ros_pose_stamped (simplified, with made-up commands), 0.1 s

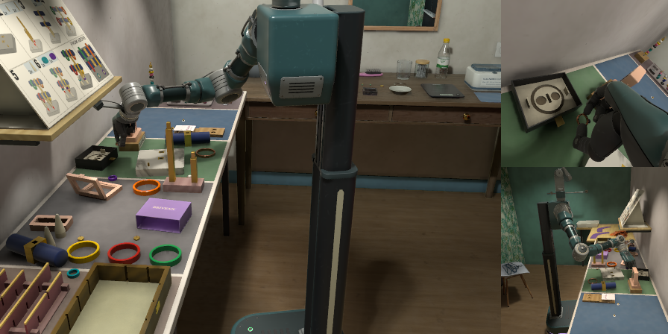R 529 -352 64, 12 0 -99, 30 -95 3, 7, tips 18 30 107, 18 62 108, 6 43 69, -10 41 61, -22 40 55. Base. Camera 304 1243 707, -12 -90 -42, -99 13 0
pose: {position: {x: 0.5295, y: -0.3519, z: 0.0635}, orientation: {x: 0.986, y: 0.153, z: 0.061, w: 0.008}}
gripper: {position: 0.0074}
thumb: {thumb_x: 0.0179, thumb_y: 0.0301, thumb_z: 0.1072}
index: {index_x: 0.0183, index_y: 0.0615, index_z: 0.1081}
middle: {middle_x: 0.0063, middle_y: 0.0435, middle_z: 0.0685}
ring: {ring_x: -0.0103, ring_y: 0.0408, ring_z: 0.0606}
little: {little_x: -0.0216, little_y: 0.0403, little_z: 0.0552}
base: {forward: 0.0000, left: 0.0000, turn_left: 0.000}

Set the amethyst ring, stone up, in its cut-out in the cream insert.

pose: {position: {x: 0.5365, y: -0.3508, z: 0.0549}, orientation: {x: 0.995, y: 0.072, z: 0.072, w: 0.002}}
gripper: {position: 0.0043}
thumb: {thumb_x: 0.0176, thumb_y: 0.0317, thumb_z: 0.1063}
index: {index_x: 0.0188, index_y: 0.0584, index_z: 0.1068}
ring: {ring_x: -0.0105, ring_y: 0.0409, ring_z: 0.0602}
little: {little_x: -0.0212, little_y: 0.0403, little_z: 0.0552}
base: {forward: 0.0000, left: -0.0001, turn_left: 0.000}
